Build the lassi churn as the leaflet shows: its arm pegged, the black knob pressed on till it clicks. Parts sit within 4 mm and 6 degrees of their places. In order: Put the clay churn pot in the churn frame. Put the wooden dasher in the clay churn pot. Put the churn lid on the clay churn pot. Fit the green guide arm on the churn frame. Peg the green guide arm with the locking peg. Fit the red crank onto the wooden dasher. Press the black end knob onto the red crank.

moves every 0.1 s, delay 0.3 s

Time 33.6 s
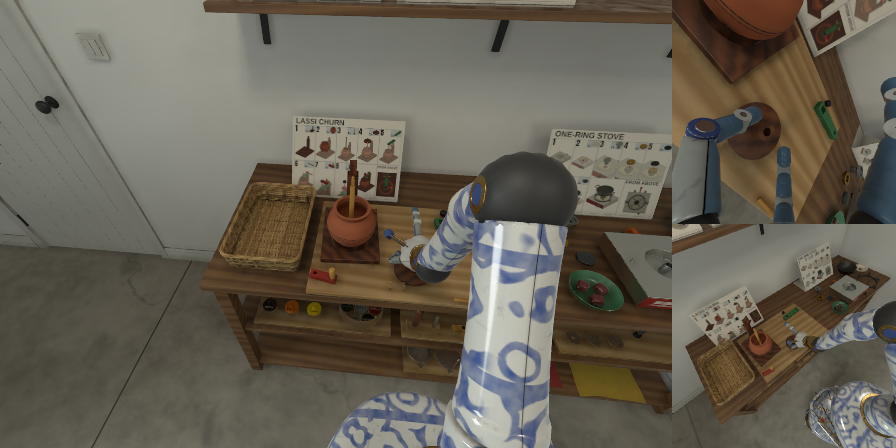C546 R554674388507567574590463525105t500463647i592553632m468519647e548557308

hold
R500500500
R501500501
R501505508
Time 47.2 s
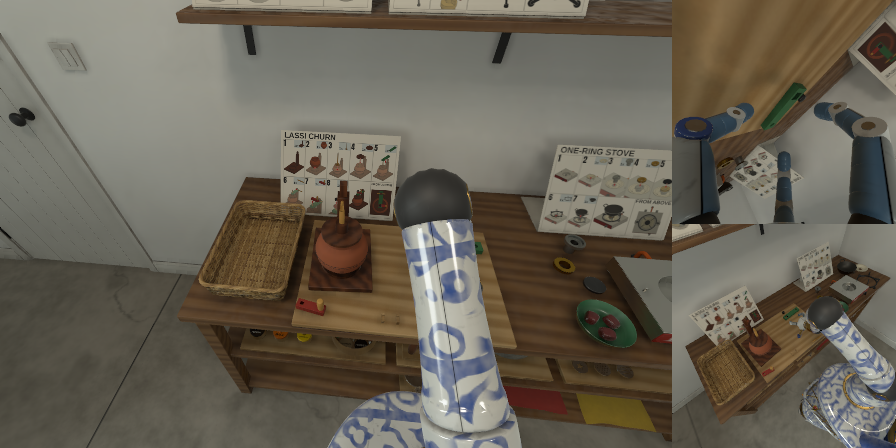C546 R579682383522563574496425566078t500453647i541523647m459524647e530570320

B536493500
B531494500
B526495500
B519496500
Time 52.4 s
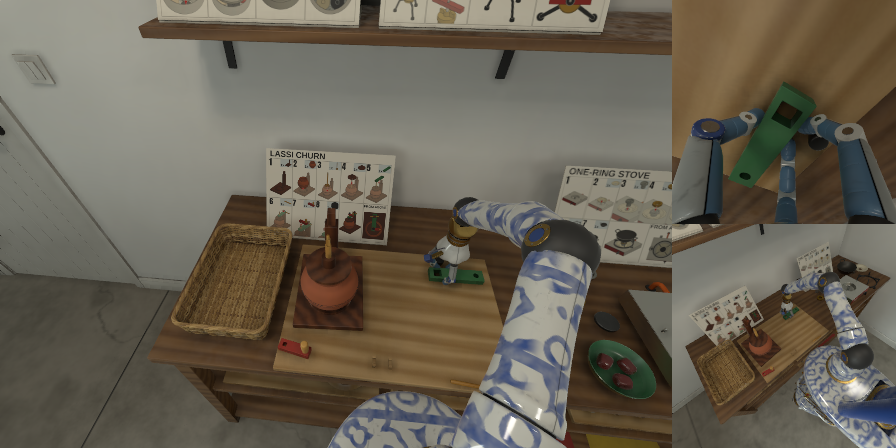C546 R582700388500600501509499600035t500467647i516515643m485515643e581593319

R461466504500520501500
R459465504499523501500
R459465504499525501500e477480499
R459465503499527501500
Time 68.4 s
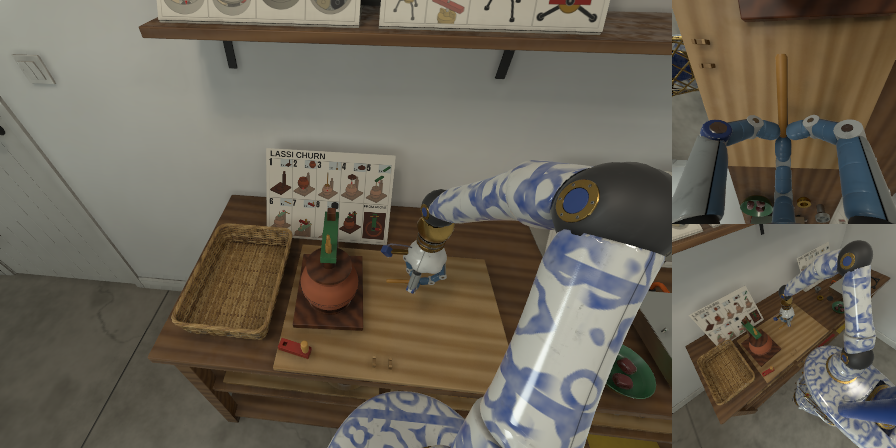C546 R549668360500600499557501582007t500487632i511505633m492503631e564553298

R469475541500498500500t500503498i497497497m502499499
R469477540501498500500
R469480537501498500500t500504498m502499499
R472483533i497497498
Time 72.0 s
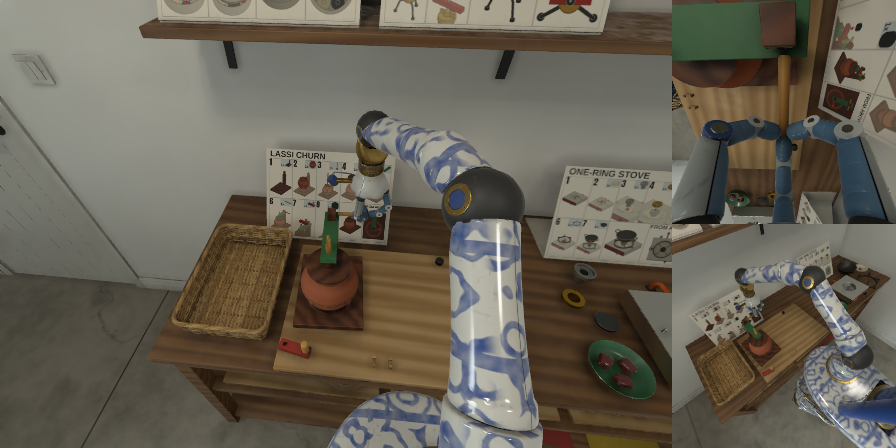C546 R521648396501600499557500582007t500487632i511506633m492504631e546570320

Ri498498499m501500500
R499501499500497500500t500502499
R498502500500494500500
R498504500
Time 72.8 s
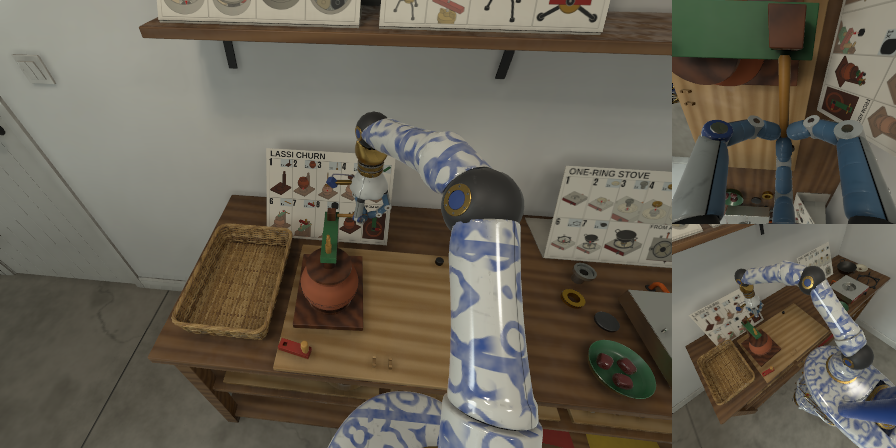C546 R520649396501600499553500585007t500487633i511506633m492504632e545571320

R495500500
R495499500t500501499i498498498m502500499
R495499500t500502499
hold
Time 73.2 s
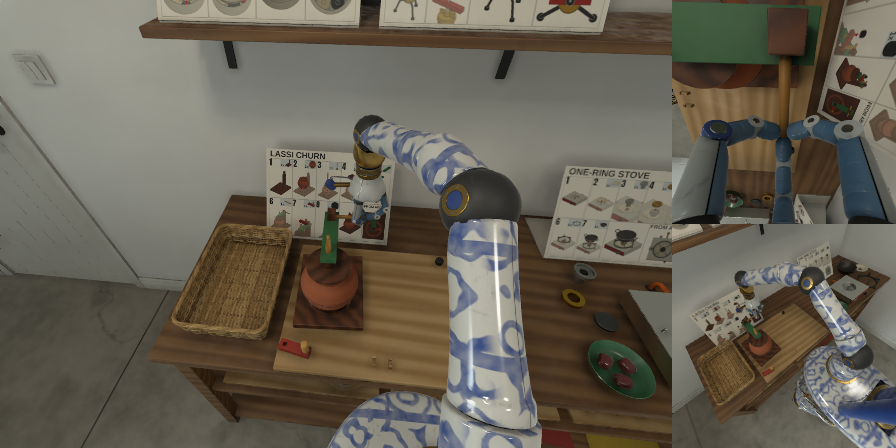C546 R519651396501600499553500585008t500487633i511506633m491504632e545571321

Rm501499500
Rt500501499
hold
R499500500i499498499
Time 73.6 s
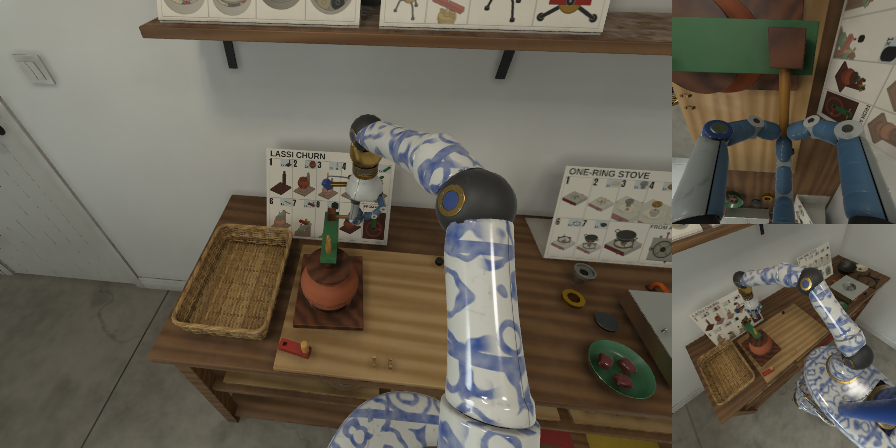C546 R517650396501600499553500585007t500487633i511506633m492505631e544572321

R496500500t500501500m499500500
R492499500i499499499
R488499500500500501500m500500499
R486499501t500501499m501500500
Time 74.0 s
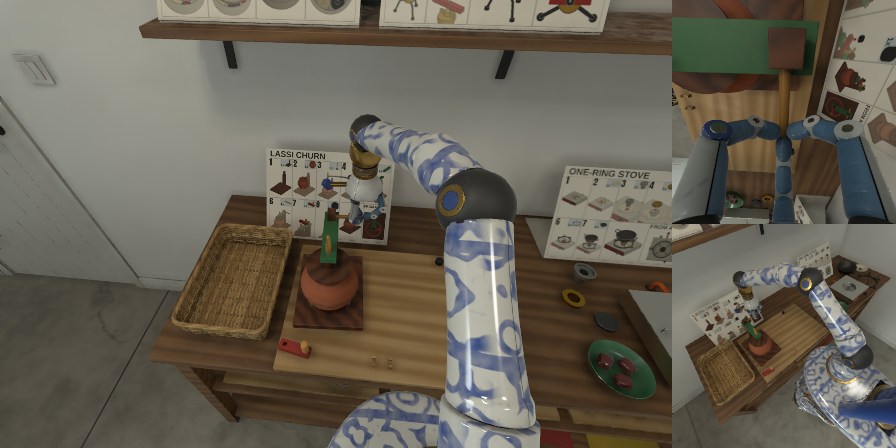C546 R517651396501600499553500585007t500487632i511506633m492504632e544572321

R486500501
R487500501
R488500500
R490499500
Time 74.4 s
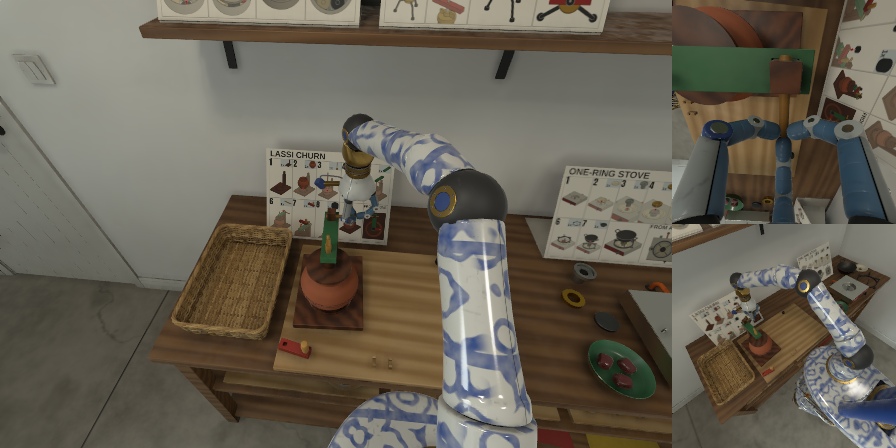C546 R512650396500600499553500585007t500487633i511506633m492504632e542572322

R493499500501500501500
R495500500
hold
hold
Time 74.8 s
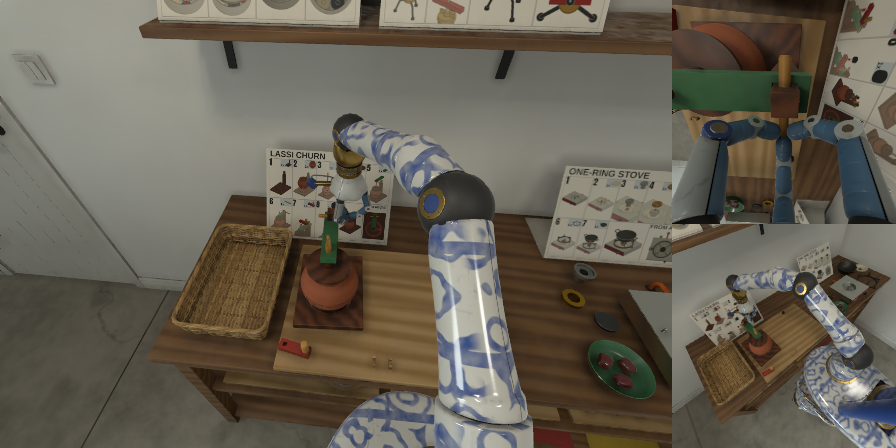C546 R507650397500600499553500585007t500487633i511506633m492504632e539574323

R500499500
R500499500
hold
Ri500499500
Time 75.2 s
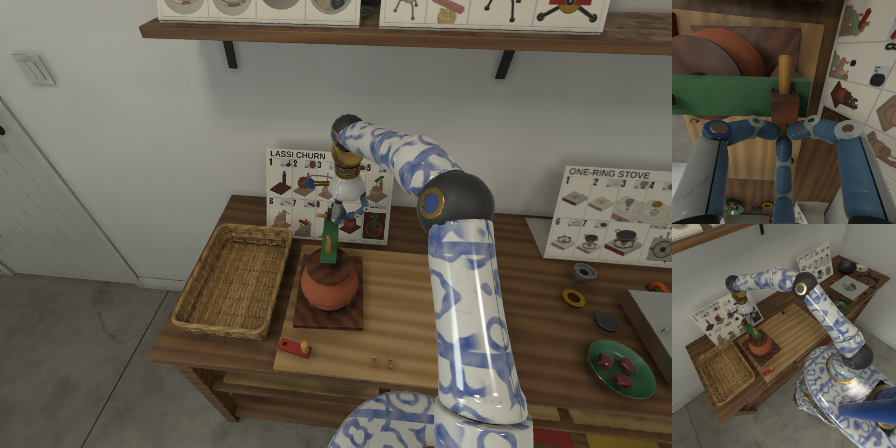C546 R506650397500600500553500585007t500487633i511506633m492504632e538573322

Rt500499500i501500500m499500500
Rt500498500i501501500m499501500
Rt500497500i502501500m498501500
Rt500497500i503502500m497502500
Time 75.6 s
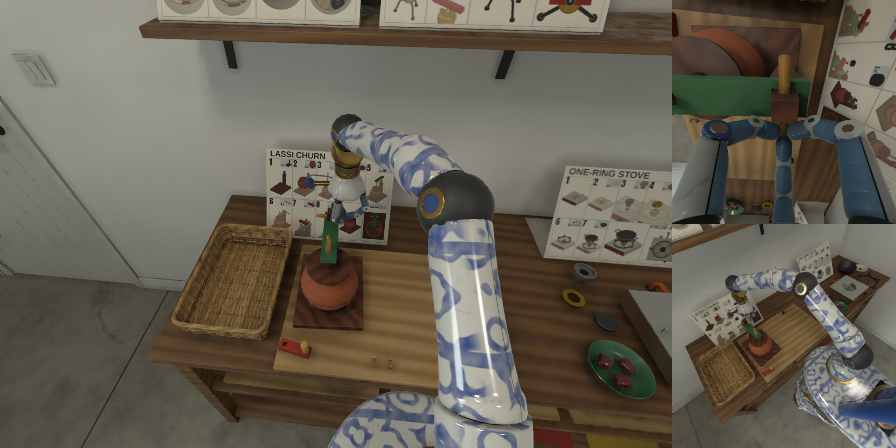C546 R506650397499600500553500585007t500487633i511506633m492504632e538573322

Rt500495500i505503500m493504500
Rt500494500i506504500m491505501
Rm492505501
hold
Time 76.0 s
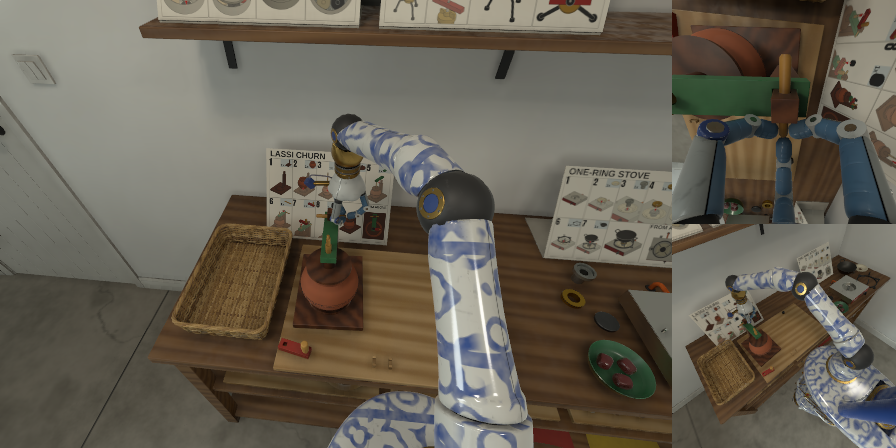C546 R506650397499600500553500585013t500484633i513507633m490506632e538573322

hold
hold
hold
hold
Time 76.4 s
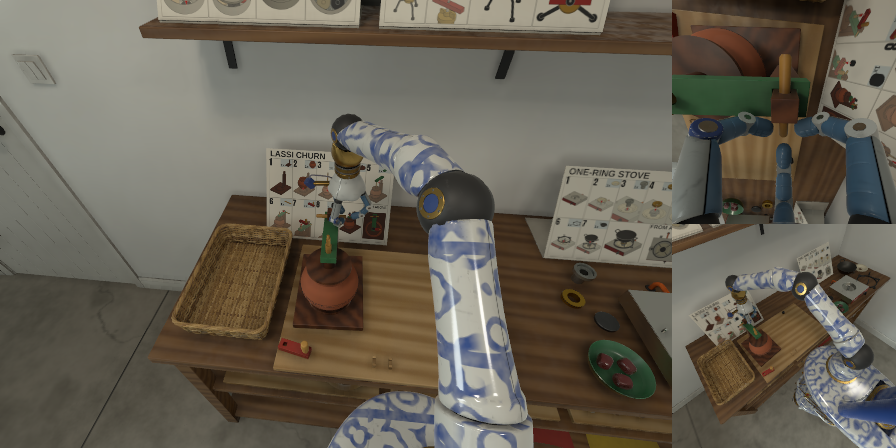C546 R506650397499600500553500585027t500478633i519511633m481511633e538573322

R501491498
R503483495501500500500
R507477485506500501500
R511476473512500502500e525452459
R514481462519499504500e527442440
R513490456523499506500
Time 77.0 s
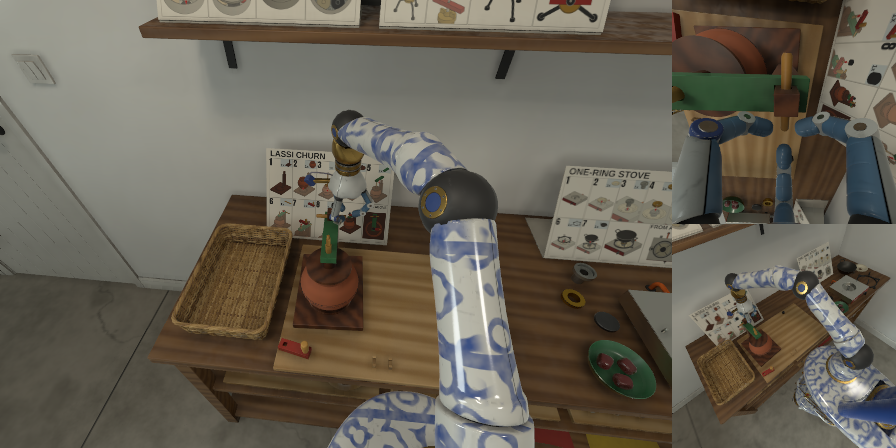C546 R507647396499600501553500585028t500478633i519511633m481511633e539571321

R509500451526498506500
R504507447529498507500
R499511452523497506500
R495511463511497504500
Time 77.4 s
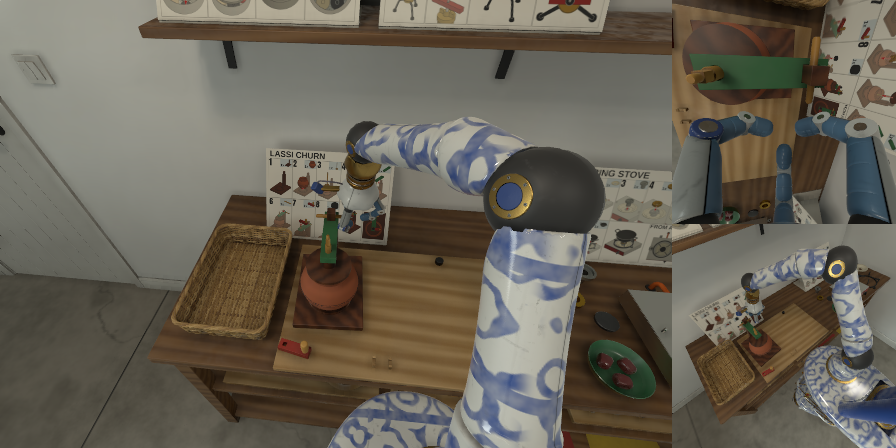C546 R511639383494596526553481583028t500478633i519511633m481511633e547549298

R494512475504498503500
R494511479502498502500
R493511478501498501500
R490513476497498500500
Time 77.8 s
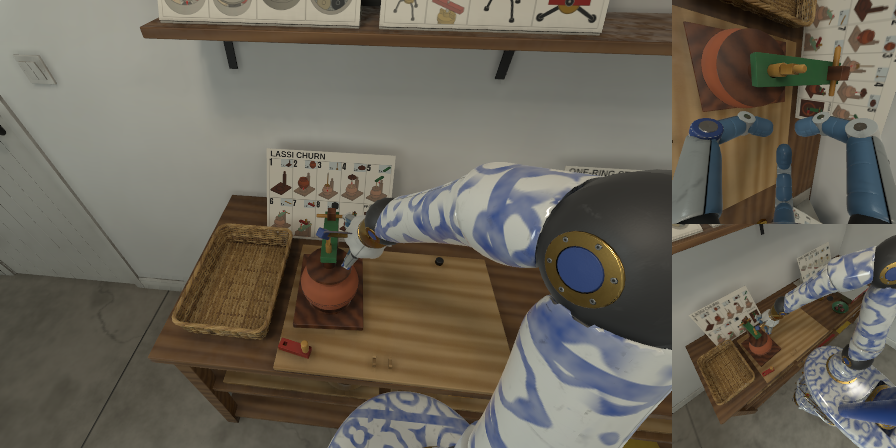C546 R511641365486583555552459575028t500478633i519511633m481511633e541537272

R487517474492497499500
R486519473489496499500
R483524470486496498500
R476531466483495497500e506507528
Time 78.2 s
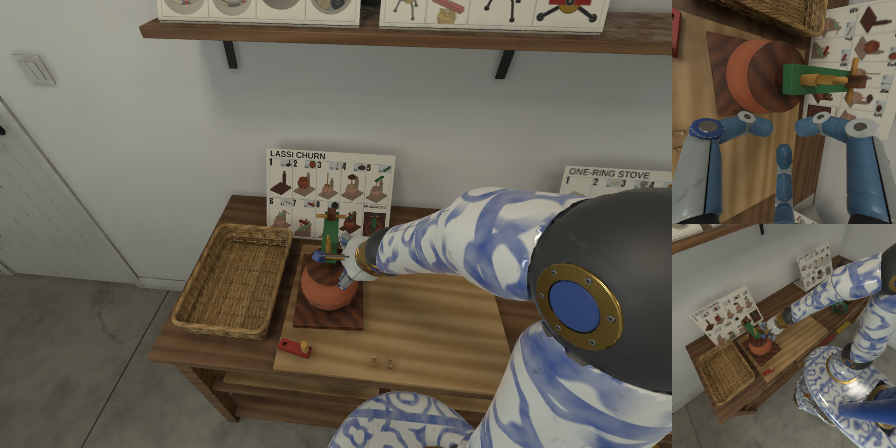C546 R508646355483582555551460576028t500478633i519511633m481511633e537536267

R471537464482494497500e501510537
R471540465485495498500e489512537
R472540466490496498500e475513531
R474536470494496499500e465512521
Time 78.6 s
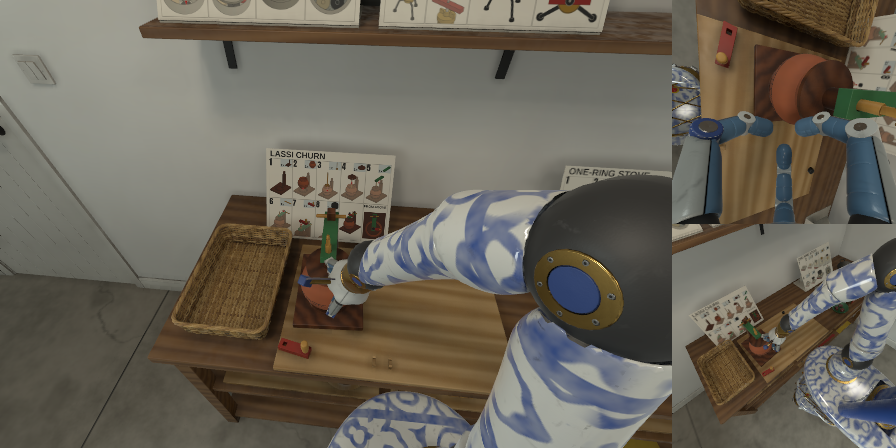C546 R500656342483591537545474585028t500478633i519511633m481511633e538537273

R479529476e461510510
R485521484499498500500
R491512490
R496505496
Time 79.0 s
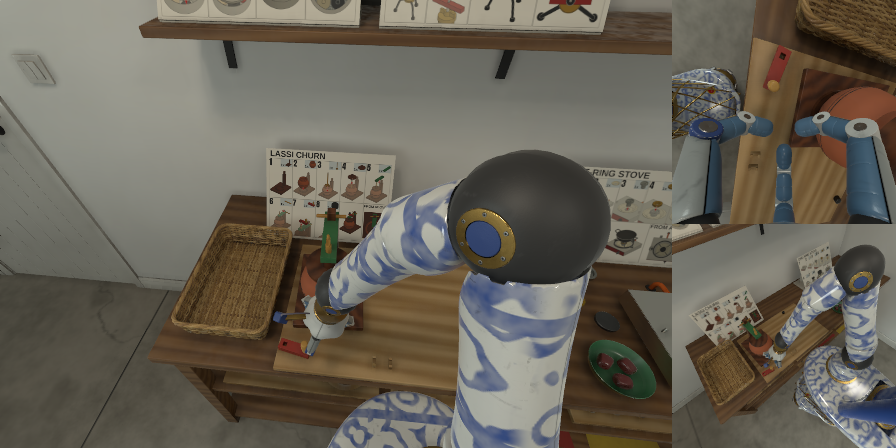C546 R488673328484596521539486591028t500478633i519511633m481511633e529542285

hold
hold
Rt500502503i493496502m507496502
Ri497498503m503498503
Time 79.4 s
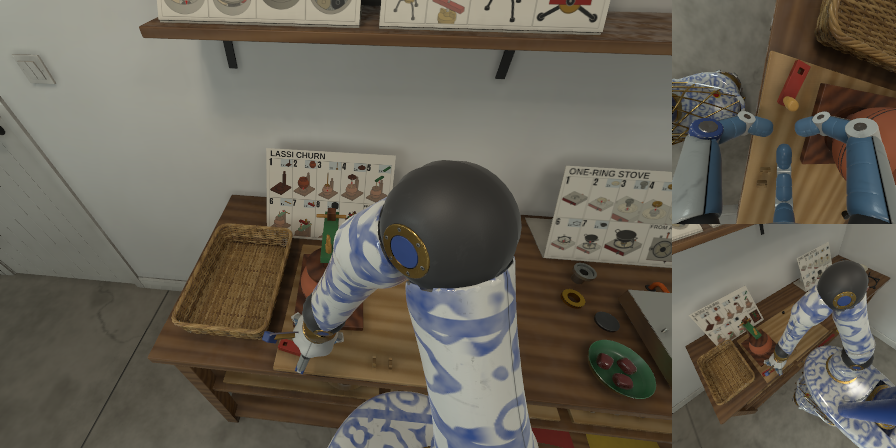C546 R484679323483597520537487592028t500478633i519511633m481511633e519544286

Rt500502503i498499503m502499503
Ri503501505m498501505
Rt500500501i503502504m497502504
Rt500500501i504502504m497502504
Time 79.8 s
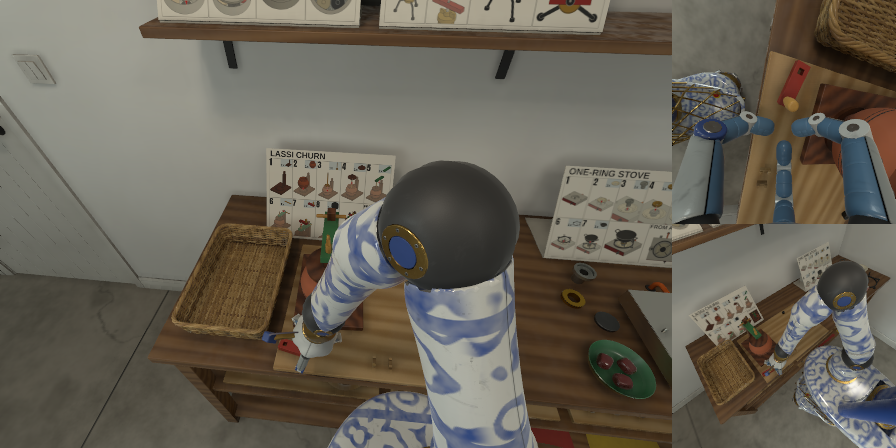C546 R484679323483597520537487592022t500480635i515509635m484509635e519544286

Ri504502504m496502504
Rt500499501i504502504m496502504
Ri504502504m496502504
Rt500499501i504502504m496502504
Rt500499502i504502503m496502503
Rt500497504
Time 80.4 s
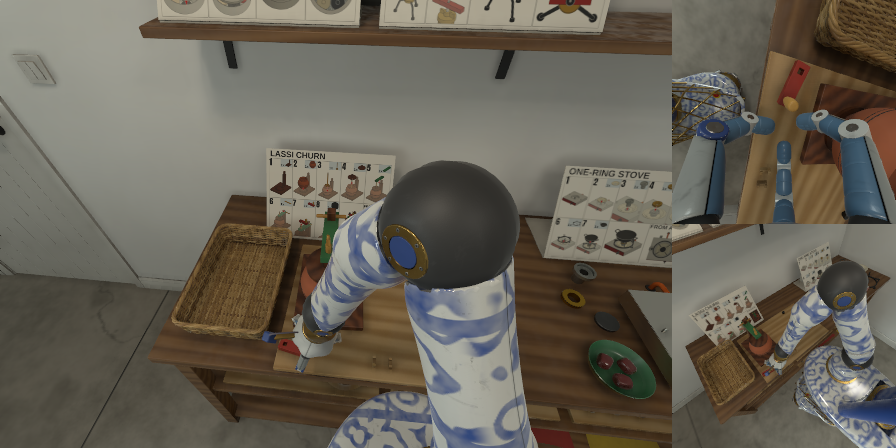C546 R484679323483597520537487592030t500480637i521512642m479512642e519544286

R500501501t500491508i501501501
R495506506501501501500
R490511511502501502500
R489517512503500502500t500498501
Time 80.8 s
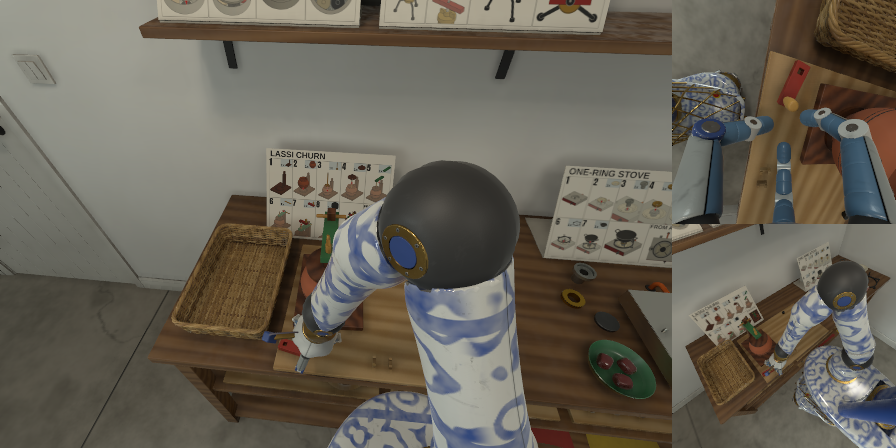C546 R484679323483597520537487592039t500477641i526515646m475515646e519544286

R492521510503500502500
R495520507
R498518504
R500514502
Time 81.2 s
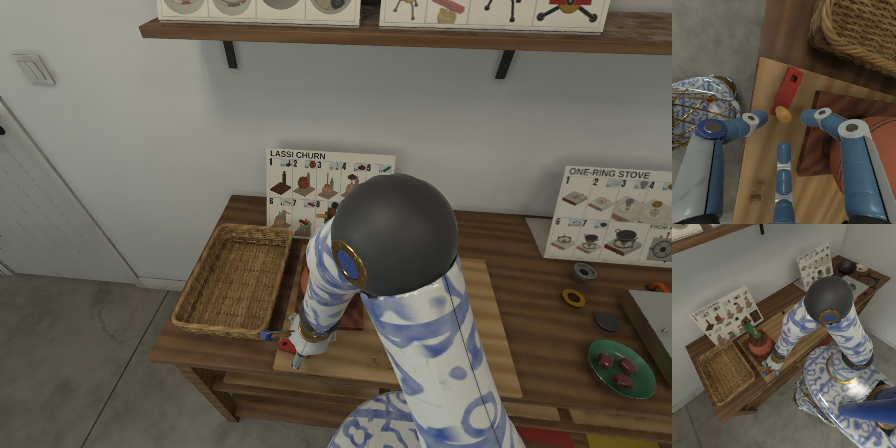C546 R480685327481596523538486591044t500470646i526515647m474515646e510548287

R500509501
R499504500
hold
hold
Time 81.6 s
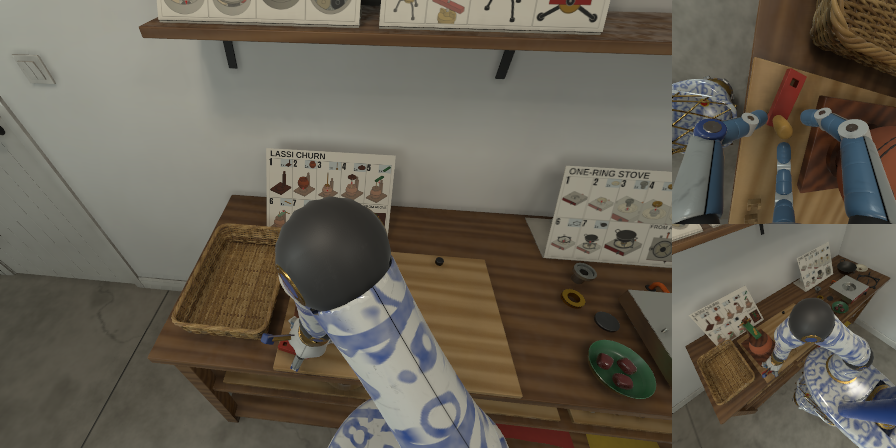C546 R479692329481595524539485591044t500470646i526515647m474515646e498554288

Rt500509500i491495500m509495500
Rt500511502i493496502m507496502
Rt500512501i493496501m507496501
Rt500510500i491495500m509495500
Ri492495499
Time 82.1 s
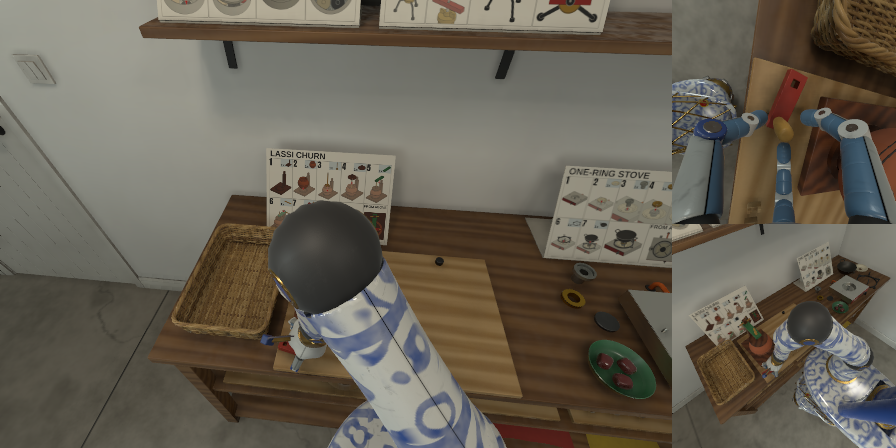C546 R479693329481595524539485591042t500471646i525514647m475514646e496555288

hold
Rt500503499i495497499m507496498
Rt500505498i493496497m510494496
Rt500506497i491495495m512493495
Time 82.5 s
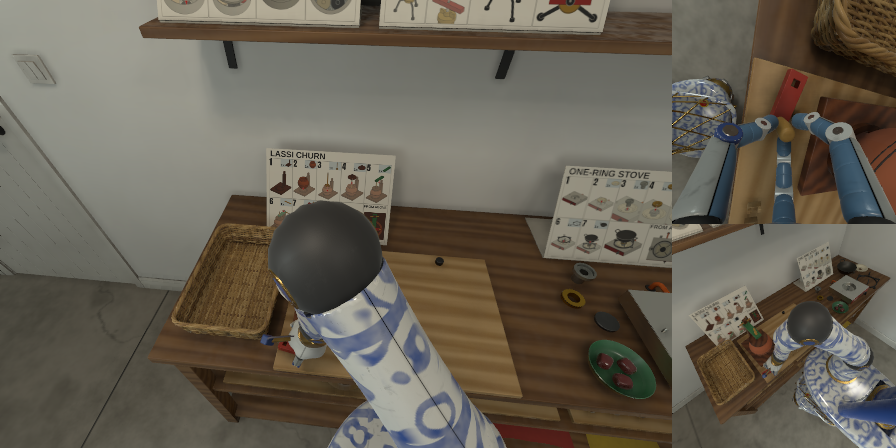C546 R479693329481595524539485591018t500485647i515509648m485509648e496555288

Rt500508497i488495494m514492494
Rt500509496i487495493m514491492
Rt500510495i485495492m515491491
R500499500
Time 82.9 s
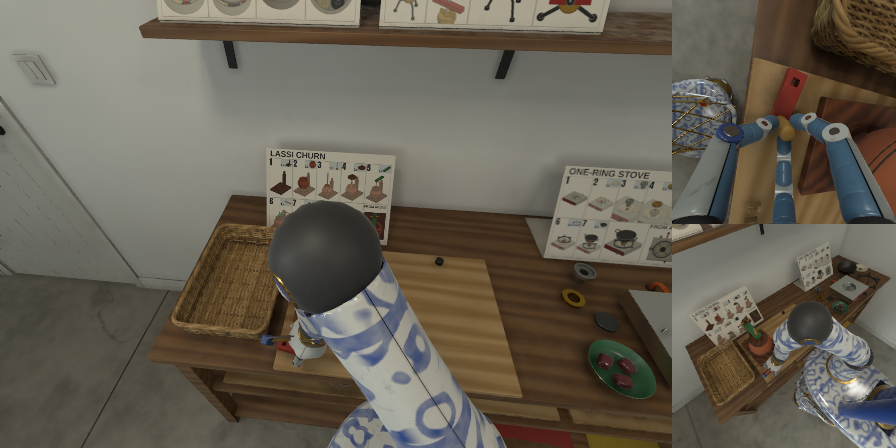C546 R479693329481595524539485591016t500485647i514507648m486508648e496555288

R501492501
R502483502
R503474505500499500500
R504470508500498500500
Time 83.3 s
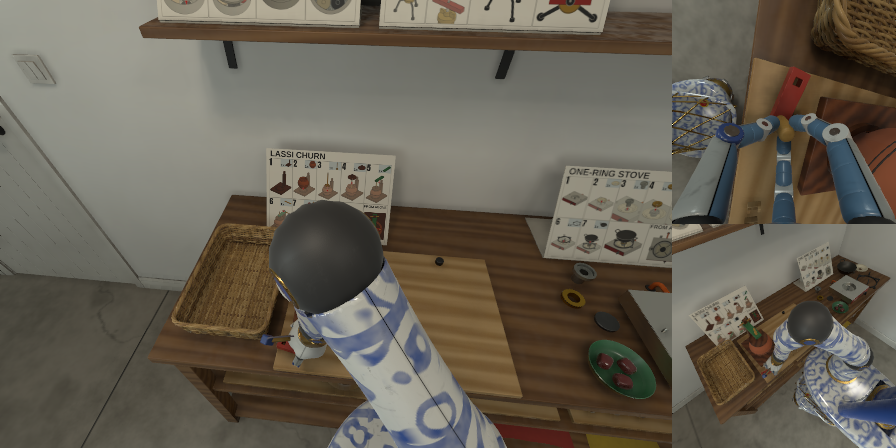C546 R479693328481595524538485591015t500486647i513508647m486508648e497555288

R504467511500497500500
R506465512501497500500
R507464513500497500500
R507462514499497500500
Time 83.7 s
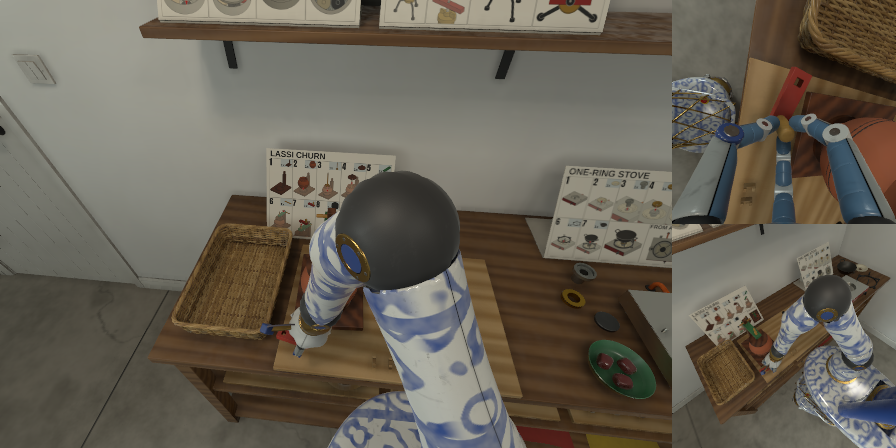C546 R480682331480595524537485592015t500486647i513508647m486508648e511548288

R508456517499496500500
R510452519499495500500
R511450520499495500500
R513450522499496501500
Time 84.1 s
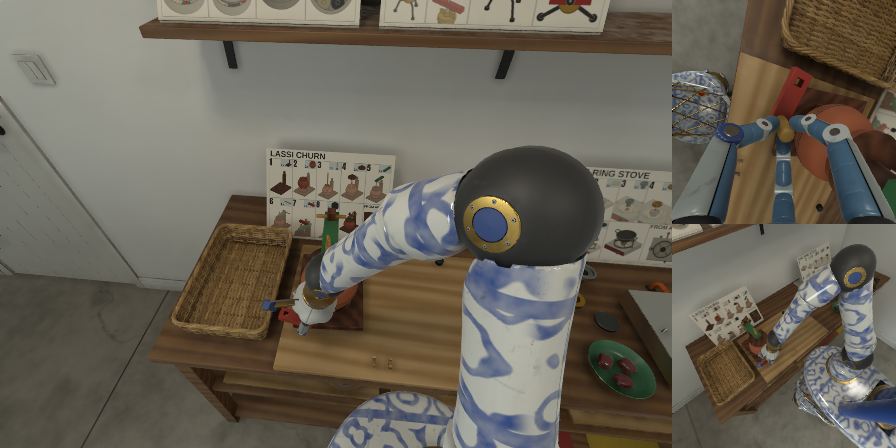C546 R483665337480595524533484593015t500486647i513508647m486507648e534543289

R514451523498496501500
R515452525498496501500
R517454527499496500500
R520457529499497500500
